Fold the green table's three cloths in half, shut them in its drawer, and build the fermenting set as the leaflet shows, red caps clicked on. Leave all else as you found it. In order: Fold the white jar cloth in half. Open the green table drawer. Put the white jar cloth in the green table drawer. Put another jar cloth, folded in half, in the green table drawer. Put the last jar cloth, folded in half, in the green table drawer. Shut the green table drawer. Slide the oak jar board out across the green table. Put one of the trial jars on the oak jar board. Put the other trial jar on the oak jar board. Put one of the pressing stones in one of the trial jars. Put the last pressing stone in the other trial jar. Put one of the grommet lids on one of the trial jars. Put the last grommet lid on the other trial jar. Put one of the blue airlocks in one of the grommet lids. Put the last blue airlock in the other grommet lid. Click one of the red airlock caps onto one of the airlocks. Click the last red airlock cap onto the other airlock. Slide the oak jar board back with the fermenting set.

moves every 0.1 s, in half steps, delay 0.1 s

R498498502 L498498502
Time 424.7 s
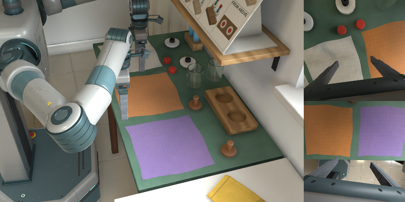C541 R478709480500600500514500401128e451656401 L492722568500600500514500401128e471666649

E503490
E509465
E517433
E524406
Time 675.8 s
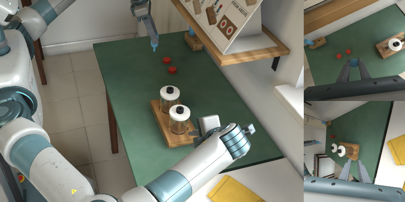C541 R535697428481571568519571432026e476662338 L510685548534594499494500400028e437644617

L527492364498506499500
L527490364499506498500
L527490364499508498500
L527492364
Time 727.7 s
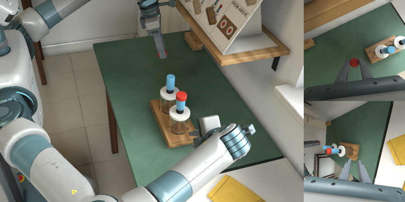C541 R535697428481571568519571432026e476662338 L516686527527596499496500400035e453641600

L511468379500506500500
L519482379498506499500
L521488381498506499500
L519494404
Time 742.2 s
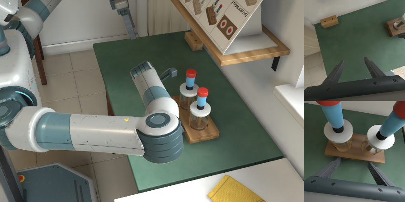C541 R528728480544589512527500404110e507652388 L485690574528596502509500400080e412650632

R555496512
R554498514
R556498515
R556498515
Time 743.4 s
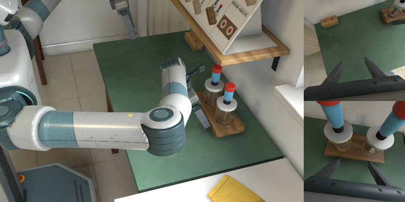C541 R553728487544589512527500404110e509654396 L485690574528596502509500400080e412650632

R546498512
R539496510
R531496508
R530496506
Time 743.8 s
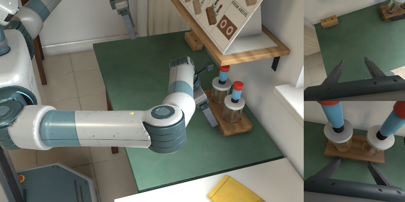C541 R559728488544589512527500404110e509655398 L485690574528596502509500400080e412650632

R528498505
R525498507
R519498505
hold
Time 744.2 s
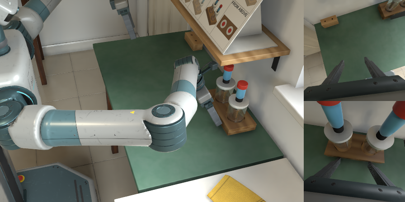C541 R563728489545589512527500404110e510655400 L485690574528596502509500400080e412650632

hold
hold
R491494496
R475492491e496488491
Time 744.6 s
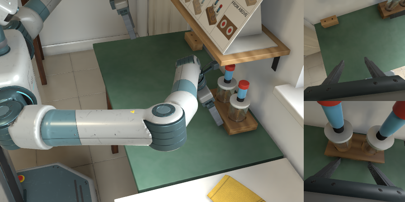C541 R564728490545589512527500404110e510655400 L485690574528596502509500400080e412650632

R460490487
R449486481500500500500
R442474462499500502500
R436462444498500506500
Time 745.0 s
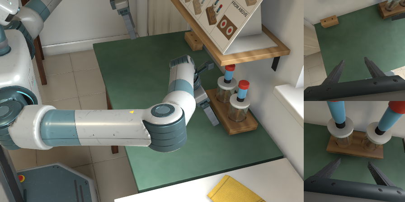C541 R558726488545588513527500404110e509653398 L485690574528596502509500400080e412650632

R431454430498500508500
R430448422498500508500
R428446419497500510500
R431446416497500510500
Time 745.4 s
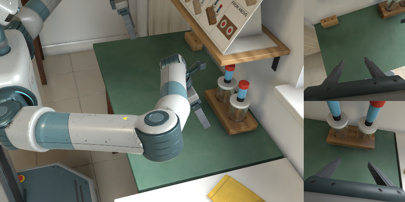C541 R548719477543590512527500404110e506649387 L485690574528596502509500400080e412650632

R440448406497500512500
R454448393497500512500e450478406
R462448383496500514500
R467446380496500514500
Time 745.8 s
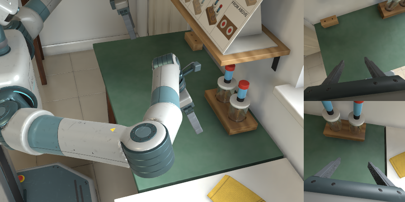C541 R538710459537592511527500404110e497644369 L485690574528596502509500400080e412650632

R468446378496500514500
R470448376495500513500
R470448376495500513500
R473450383495500513500e439500426
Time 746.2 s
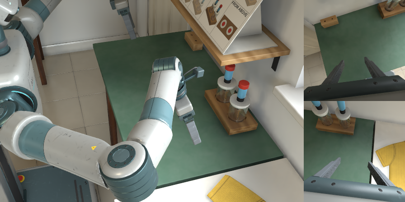C541 R534703443532594509527500404110e489644357 L485690574528596502509500400080e412650632

R479462416
hold
R493490480
hold
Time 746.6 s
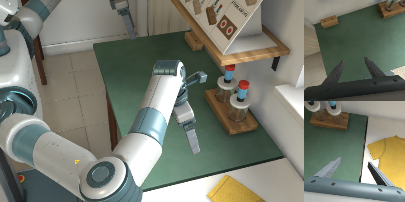C541 R531697430527596508527500404110e481644347 L485690574528596502509500400080e412650632

hold
L498498499
R498498499
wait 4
R499498502
hold
hold
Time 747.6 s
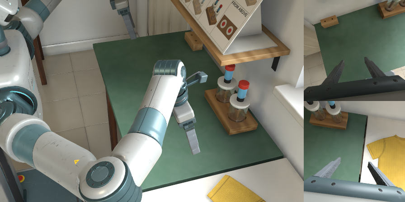C541 R531697429527596507527500404110e481644347 L486690574528596502509500400080e413650632

hold
hold
hold
hold
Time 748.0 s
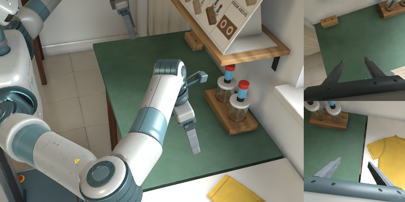C541 R532697430527596507527500404110e481644347 L486690574528596502509500400080e413650632

hold
hold
hold
hold
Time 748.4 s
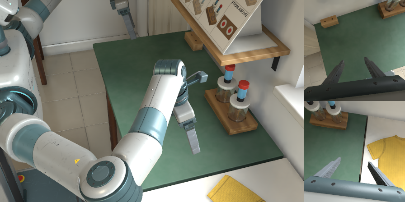C541 R532697430527596507527500404110e481644347 L486690574528596502509500400080e412650632

done
